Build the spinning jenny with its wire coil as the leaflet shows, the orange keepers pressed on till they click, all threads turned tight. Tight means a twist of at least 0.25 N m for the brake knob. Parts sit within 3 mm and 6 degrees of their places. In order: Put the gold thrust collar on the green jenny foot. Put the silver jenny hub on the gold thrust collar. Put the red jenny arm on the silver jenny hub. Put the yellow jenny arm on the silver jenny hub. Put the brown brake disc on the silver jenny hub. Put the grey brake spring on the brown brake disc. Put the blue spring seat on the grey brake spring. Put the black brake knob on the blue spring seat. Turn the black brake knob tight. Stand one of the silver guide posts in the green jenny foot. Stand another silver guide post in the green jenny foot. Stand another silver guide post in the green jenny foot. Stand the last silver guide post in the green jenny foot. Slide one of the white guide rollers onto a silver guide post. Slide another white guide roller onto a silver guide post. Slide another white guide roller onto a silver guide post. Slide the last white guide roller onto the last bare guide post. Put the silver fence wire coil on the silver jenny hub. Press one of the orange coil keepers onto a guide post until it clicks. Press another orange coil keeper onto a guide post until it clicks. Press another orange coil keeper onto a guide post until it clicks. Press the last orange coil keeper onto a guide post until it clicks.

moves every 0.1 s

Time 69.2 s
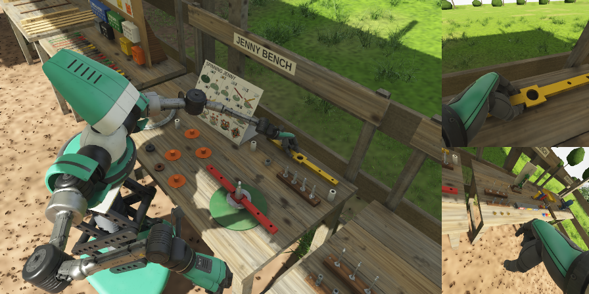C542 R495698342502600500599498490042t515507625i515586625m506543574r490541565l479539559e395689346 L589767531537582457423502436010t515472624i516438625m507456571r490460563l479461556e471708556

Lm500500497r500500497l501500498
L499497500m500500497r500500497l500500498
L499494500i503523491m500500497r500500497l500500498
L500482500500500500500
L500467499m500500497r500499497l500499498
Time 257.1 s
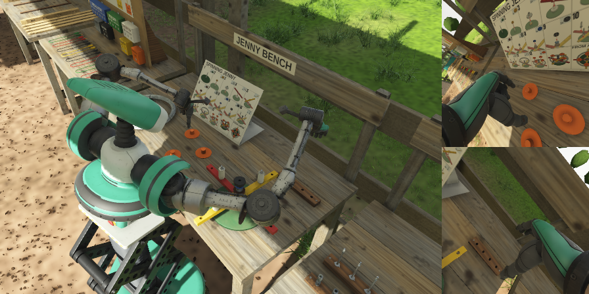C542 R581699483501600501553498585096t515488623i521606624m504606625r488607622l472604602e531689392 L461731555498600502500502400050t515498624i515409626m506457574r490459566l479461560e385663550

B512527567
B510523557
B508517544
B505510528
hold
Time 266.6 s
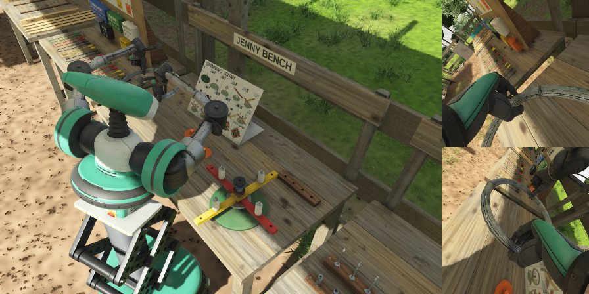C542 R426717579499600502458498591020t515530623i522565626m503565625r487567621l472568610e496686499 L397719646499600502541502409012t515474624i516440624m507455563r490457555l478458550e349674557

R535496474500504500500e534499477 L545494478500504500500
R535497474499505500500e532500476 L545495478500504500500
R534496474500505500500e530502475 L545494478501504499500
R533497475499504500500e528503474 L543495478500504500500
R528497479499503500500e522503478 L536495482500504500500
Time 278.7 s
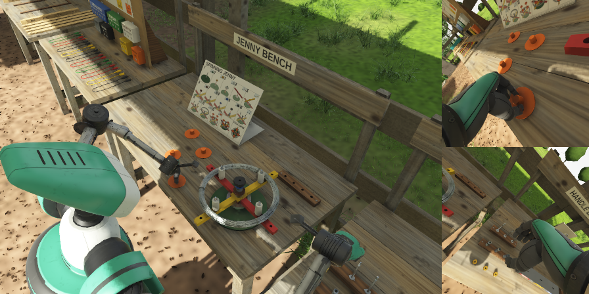C542 R575698358501600501575498566050t515514624i521579626m503579626r487580622l472582609e504690289 L452765490500600502513502401011t515473624i515437626m506457574r490460566l478461559e381686493

Lt500496500i500501499
Lt500495498i501509497m500500499r500500499l500500499
Lt501488496i503518494m500500497r500500497l501500497
Lt502482494i504522492
L500498500t502481494i503519493m500500497r500500497l501499497
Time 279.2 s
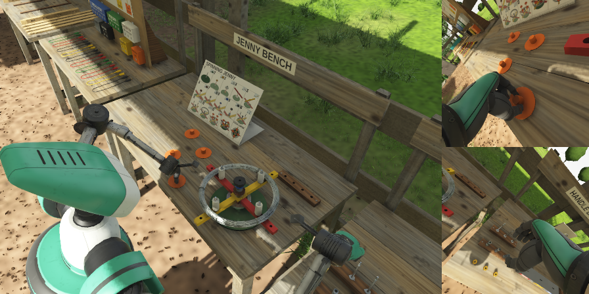C542 R575698358501600501575498566050t515514624i521579626m503579626r487580622l472582609e504690289 L452765490500600502513502401009t515472624i516440625m506456572r490460564l479461557e381686493

L500495500t502479493i503520493m500500497r500500497l501499497
L501485499m500500497
L502473499m500500497r500500497l500500498
L507461498
Re500500499 L514454496t503480494m500500497r500499497l500500498e505481496
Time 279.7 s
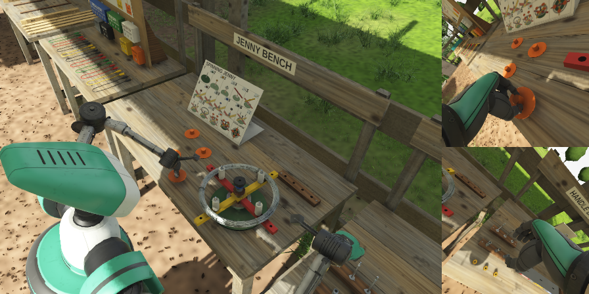C542 R575698358501600501575498566050t515514624i521579626m503579626r487580622l472582609e504690289 L454753489500600502513502401008t515471624i518439626m506456567r490460559l479460553e380683492

L524454494e518473493
L532458492i502521491m500500497r500499498l500499498e528474491
L539464490e534479490
L543469489t504480494m500499498r500499499l500499499e540485488
L546473489e542486485
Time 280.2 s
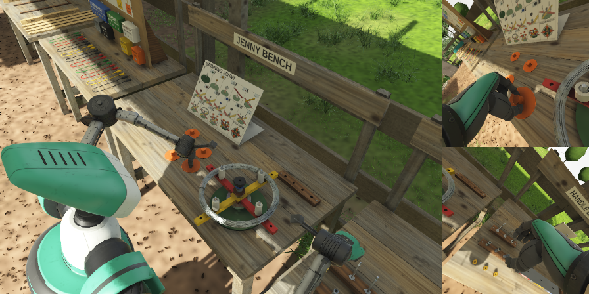C542 R575698358501600501575498566050t515514624i521579626m503579626r487580622l472582609e504690289 L472734485500600502512502401009t515472624i519440625m506456563r490458557l478459551e394672488

L547474489
L547475488t504479493i500519492r499499499l500499500
L546475488
L546477489
L543482490
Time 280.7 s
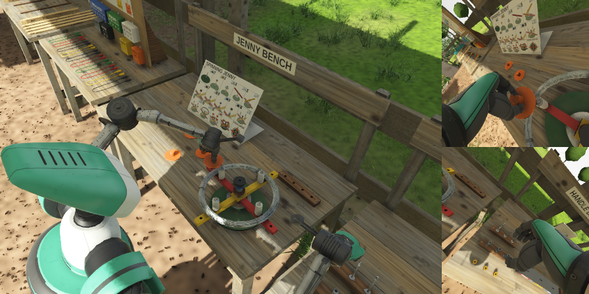C542 R575698358502600501575498566050t515514624i521579626m503579626r487580622l472582609e504690289 L495722479499600502513502401009t517472624i516440625m506455563r490457556l478458551e415668478

L530499493e525500482
L515513496
L503514500
hold
hold
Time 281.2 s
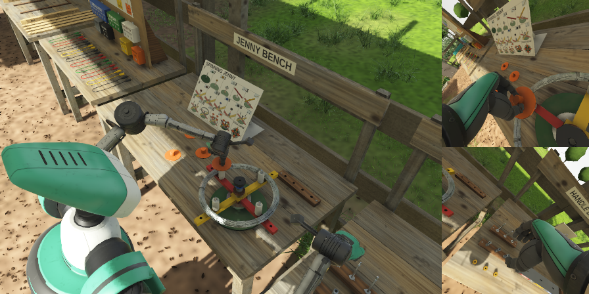C542 R575698359501600501575498566050t515514624i521579626m503579626r487580622l472582609e504690289 L501726478500600502512502401009t517472624i516440625m506455563r490457556l478458551e422669473

hold
L500500499
hold
L500501500
L500505502497500500500
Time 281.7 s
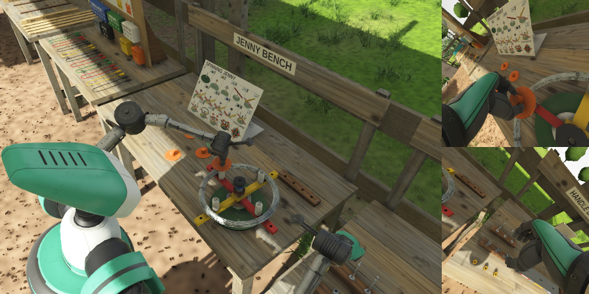C542 R575698358501600501575498566050t515514624i521579626m503579626r487580622l472582609e504690289 L501726477500600502512502401009t517472624i516440625m506455563r490457556l478458551e422669473

L501510504495500501500
L500511504495500501500t500479493
L500509502
L500509500
L500509499
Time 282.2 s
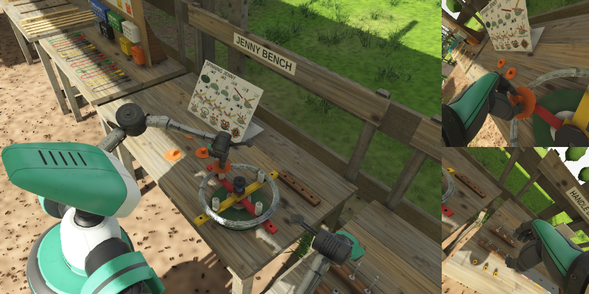C542 R575698358501600501575498566050t515514624i521579626m503579626r487580622l472582609e504690289 L502731478499600496512496401009t516472624i516439625m506455563r490457556l478458551e422672475

L500506499
hold
hold
L500503500
L500506500499500499500
L500510500
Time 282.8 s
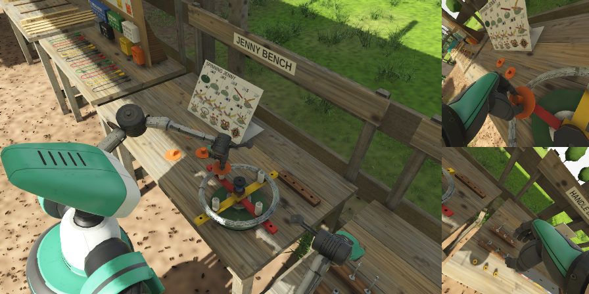C542 R575698358502600501575498566050t515514624i521579626m503579626r487580622l472582609e504690289 L502733478500600496512496401009t516472624i516440625m506455563r490457556l478458551e422673475

L500513500
L501516500
L501518500
L501519499
L501519498
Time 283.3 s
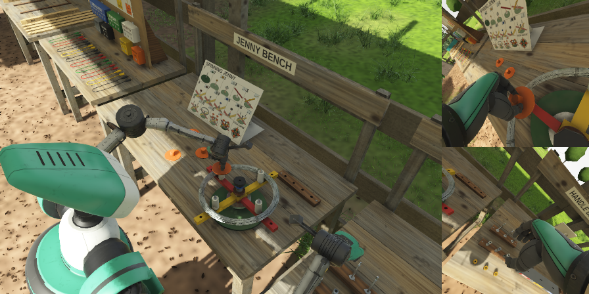C542 R574698358502600501575498566050t515514624i521579626m503579626r487580622l472582609e504690289 L502734479501600497513497401008t516470623i516439625m506455563r490457556l478458551e422674475

L500519498
hold
hold
hold
hold
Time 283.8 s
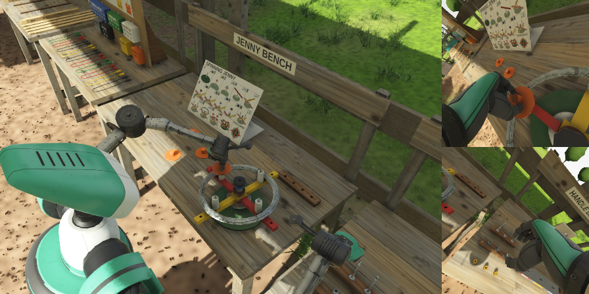C542 R574698358502600501575498566050t515514624i521579626m503579626r487580622l472582609e504690289 L502735479502600497513497401008t516470623i515439625m506455563r490457556l478458551e422674476

hold
hold
L501511498
L501505498
L501500498
L500498498e501495498
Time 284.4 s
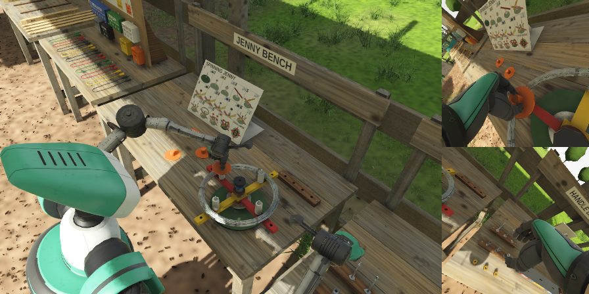C542 R575698358502600501575498566050t515514624i521579626m503579626r487580622l472582609e504690289 L502733478501600496512496401008t516470623i516439625m506455563r490457556l478458551e422674475

L500501499
L500501500
hold
hold
hold
L500501500t501490498i502511497
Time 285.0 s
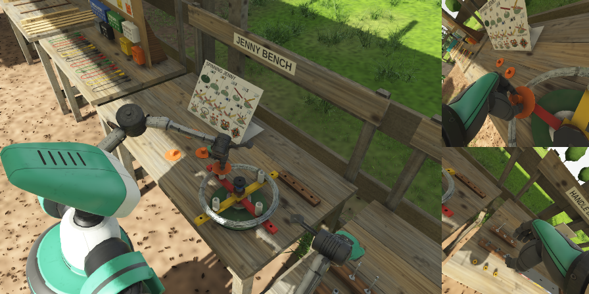C542 R575698358501600501575498566050t515514624i521579626m503579626r487580622l472582609e504690289 L502733478500600496512496401008t516471624i515439625m506455563r490457556l478458551e422673475

L500500500t501500500i500501500
Lt500501500i500499500
Lt500501500i500498500
L500499500t500501500i500498500
L500496500t500502500i500497500
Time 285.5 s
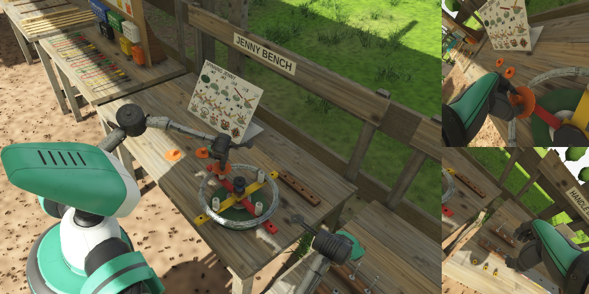C542 R575698358501600501575498566050t515514624i521579626m503579626r487580622l472582609e504690289 L502733478500600495512496401013t516474624i516436625m506455563r490457556l478458551e422673475

L499484501t500508500i500490500m500502503r500501502l501502502
L498474505500501500500t500513500i500485500m500503505r500502506l500501503
L491473520501505500500t500516500i500482500m500502507r500501505l501502506
L485482536501509500500t499513500i499486500m500500506l500500504
L480498548501511500500m500499505r500500502l500500502e466500521
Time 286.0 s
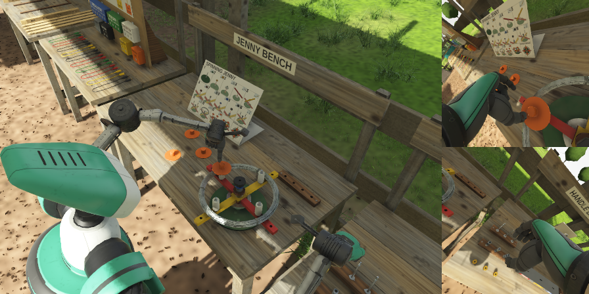C542 R575698358501600501575498566050t515514624i521579626m503579626r487580622l472582609e504690289 L498723488499600496504496400040t515492624i515415625m506458571r490459562l478460556e416670478

L479511552501512500500i500497500m500499504r500500502l500500502e464504521
L478518552501513500500t500501500
L478518551501513500500r500500502
L478519551501512500500r500500502l501500501
L479518552501512499500e469514513
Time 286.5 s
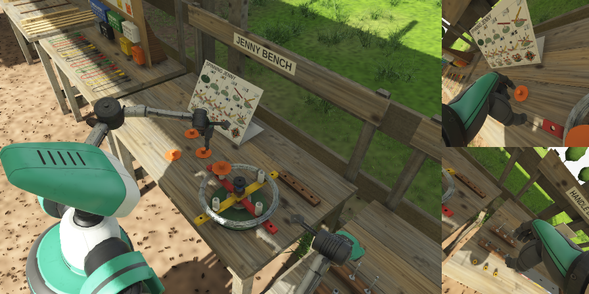C542 R575698358501600501575498566050t515514624i521579626m503579626r487580622l472582609e504690289 L487731514499600498482498402043t515494624i515414625m506457574r490459565l478460558e399675488

L479519552501512499500r500501501l501500501e471513511
L479518551501512499500r500501501l500501501e474513509
L478518551501512499500e477514507
L478518551501512499500e481515506
L479517552501513499500e484514504
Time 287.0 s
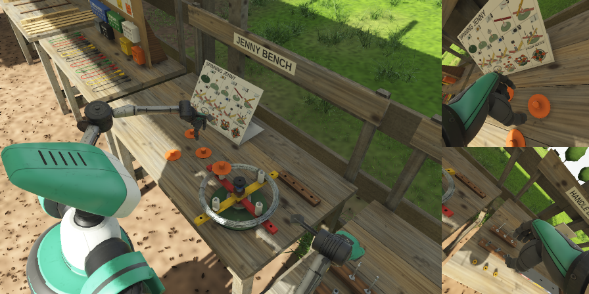C542 R575698358501600501575498566050t515514624i521579626m503579626r487580622l472582609e504690289 L477741540500600499461499408043t515494624i515414625m506457574r490460566l478461560e386682492

L479518551501513500500
L478517551501512500500
L479519551501512499500
L480520550501512499500
L482523546502511499500
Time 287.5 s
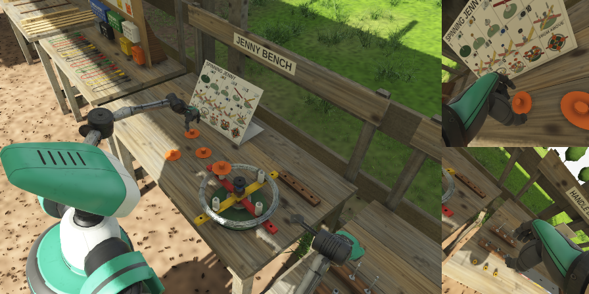C542 R575698358501600501575498566050t515514624i521579626m503579626r487580622l472582609e504690289 L466750566500600500442500418043t515494624i515414625m506457574r490460566l478461560e385690493

L488525530501507499500
L494526514501503499500
L500517503
hold
L501500499500500500500
hold
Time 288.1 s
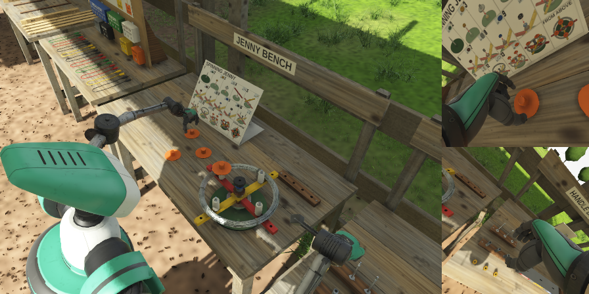C542 R575698358501600501575498566050t515514624i521579626m503579626r487580622l472582609e504690289 L464759572501600501439502421043t515494624i515413625m506457574r490460566l478461560e390697493

hold
L501509500t500494500i500506500
L501516499t500489500i500512500
L501518499t500488500i500513500
L501512500t500490500i500512500e504502499
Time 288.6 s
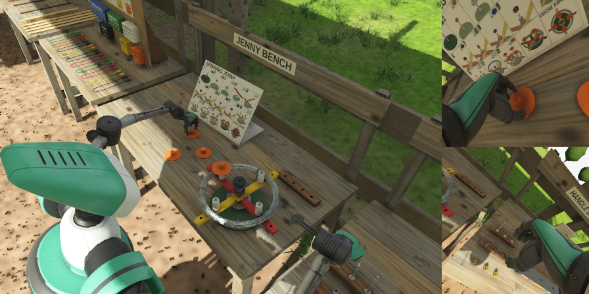C542 R575698358501600501575498566050t515514624i521579626m503579626r487580622l472582609e504690289 L464764572501600501439502421026t515483624i515426625m506457574r490460566l478461560e391699493

L500506500t500491500i500512500
Lt500492500i500512500
Lt500491500i500510500
Lt500490500i500505500
Lt500498499i500504499
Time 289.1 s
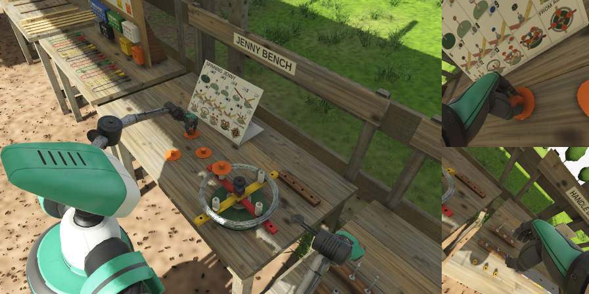C542 R575698358501600501575498566050t515514624i521579626m503579626r487580622l472582609e504690289 L464765572501600501439502421011t515473625i515437626m506457574r490460566l478461560e392699493

Lt501491497i502512496m500500498r500500498l501499498
Lt502484494i504520492m500500497r500500497
Lt502481494i503520492m500500497l501499497
L500498500t502479494i503520492m500500497r500500497
L501495499m500500497r500500497l500500498
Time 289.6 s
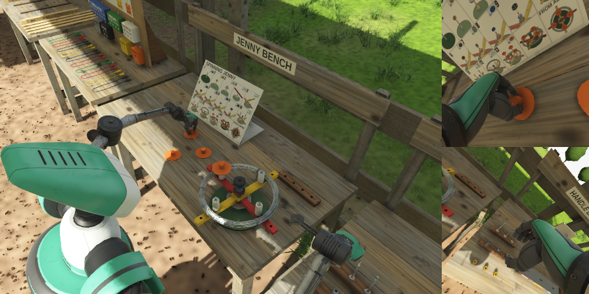C542 R575698358501600501575498566050t515514624i521579626m503579626r487580622l472582609e504690289 L464765572501600501439502421009t515473624i516440625m506457570r490460562l479460556e392699493

L504485495m500500497l500500498
L508477489m500500497r500500497l500500498
L518474477
L527478464m500500497r500499497l500499498
L533480457e499482499
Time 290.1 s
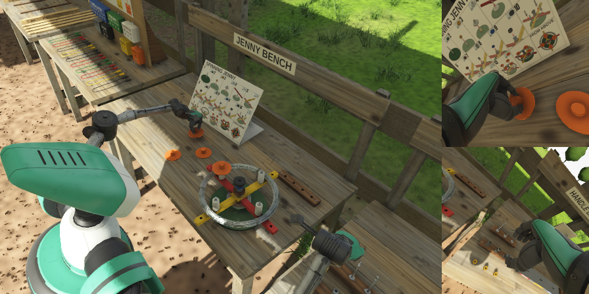C542 R575698358501600501575498566050t515514624i521579626m503579626r487580622l472582609e504690289 L473755561501600501439502421009t515473624i516440625m506456566r490459558l478459553e389693493

L534482456m500500497r500499498l500499498e505482498
L534482456
L534482456
L534482456m500499499r500499499l500499499
L534482456
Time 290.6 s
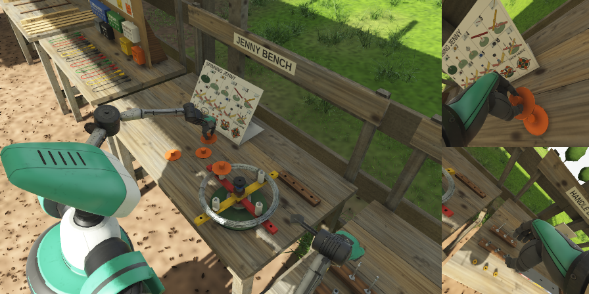C542 R575698358501600501575498566050t515514624i521579626m503579626r487580622l472582609e504690289 L490746539501600501439502421009t515473624i516440625m506456563r490458557l478458551e393686492

L534482456e521487493
L534482456500501500500e523485491
L534481456
L534482456
L534482456
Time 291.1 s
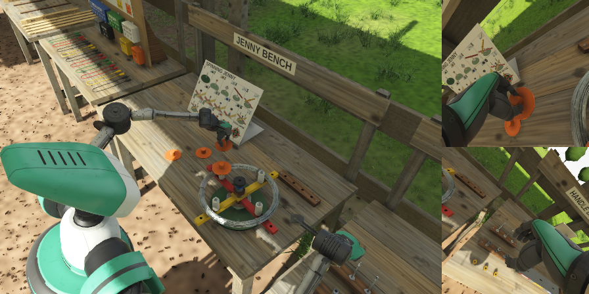C542 R575698358501600501575498566050t515514624i521579626m503579626r487580622l472582609e504690289 L507737517501600501438502422009t515473624i516440625m506455563r490458556l478458551e405680487

L534482456e531491484
L534482456e532490481
L534482456e533490478
L534482456e533493476
L533482456e533493473
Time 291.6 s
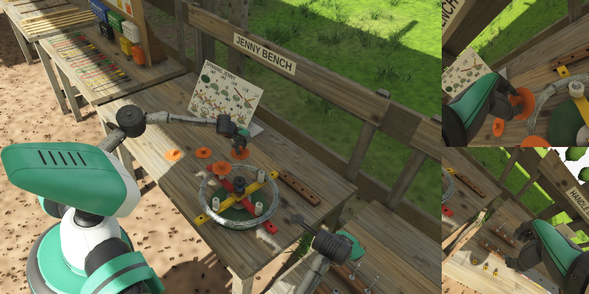C542 R575698358501600501575498566050t515514624i521579626m503579626r487580622l472582609e504690289 L524728494501600501438501422009t515473624i516440625m506455563r490458556l478458551e421676477

L533482456
L534481456
L534484456
L531489458
L521503471t503479493i503519493r500499499
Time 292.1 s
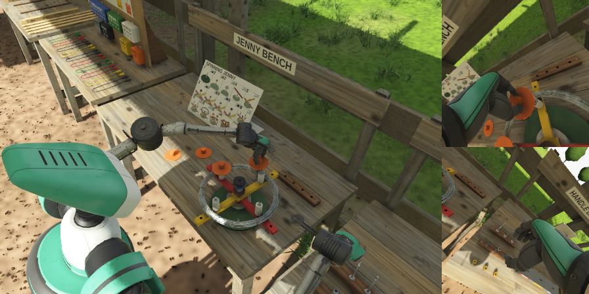C542 R575698358501600501575498566050t515514624i521579626m503579626r487580622l472582609e504690289 L539721475500600501438501422009t515473624i516440625m506455563r490458556l478458551e438676460

L511515486
L503516497
L500506500500500499500
L499500500
hold
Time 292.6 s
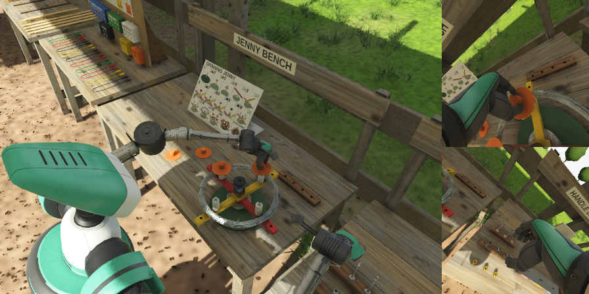C542 R575698358501600501575498566050t515514624i521579626m503579626r487580622l472582609e504690289 L542726471501600501438501422009t516472624i515439625m506455563r490457555l478458551e440678457

hold
L502505501500500501500
L504510503499500502500
L503511502
L501508501t502481494i504521492
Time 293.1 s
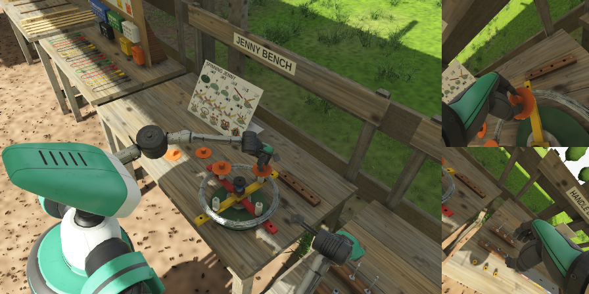C542 R575698358501600501575498566050t515514624i521579626m503579626r487580622l472582609e504690289 L543729471499600500438500422009t516472624i515439625m506455563r490457555l478458551e442681455

L499508500
L499509500
hold
hold
hold
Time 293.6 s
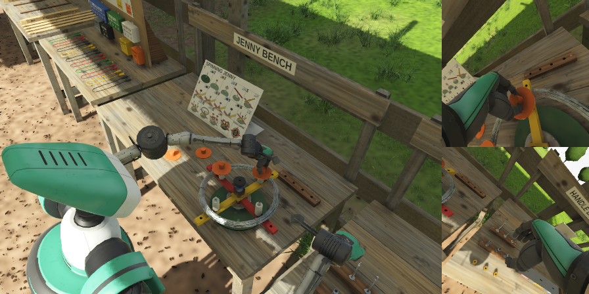C542 R575698358501600501575498566050t515514624i521579626m503579626r487580622l472582609e504690289 L543732471499600500438500422009t515472624i517440625m506455563r490457555l478458551e442682456

L499503500
L499507501500500499500
L499510501
L499513500
L499517500
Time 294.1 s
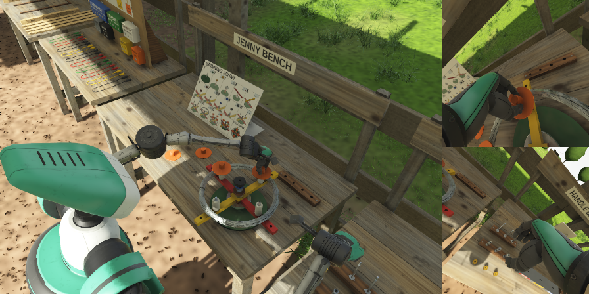C542 R575698358502600502575498566050t515514624i521579626m503579626r487580622l472582609e504690289 L543733472501600501438501422008t515471624i517440625m506455563r490457555l478458551e441683457

L500519500499500501500
L500521500
L499520500
L499520500
hold
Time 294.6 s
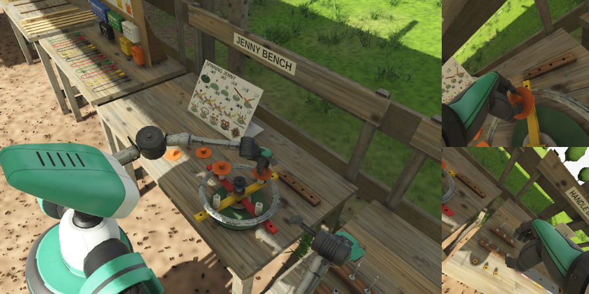C542 R574698358502600502575498566050t515514624i521579626m503579626r487580622l472582609e504690289 L543734471502600500438501422008t515470623i518439625m506455563r490457555l478458551e441684457

L499519501
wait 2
L499513501
L498507501
L499502500
L499498500
